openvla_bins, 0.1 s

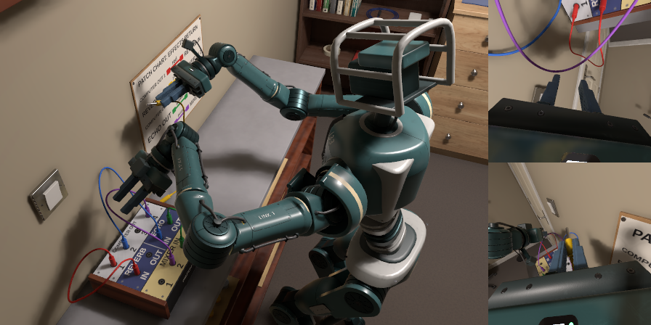R -211 -163 1153, -73 63 -26, -64 -52 56, 13. L -285 94 1041, -68 73 7, 56 57 -60, 36. Base. Camera 1078, -1 -72 -69

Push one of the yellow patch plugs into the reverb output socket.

128 112 113 126 127 130 1 128 128 128 128 128 128 84 128 128 128
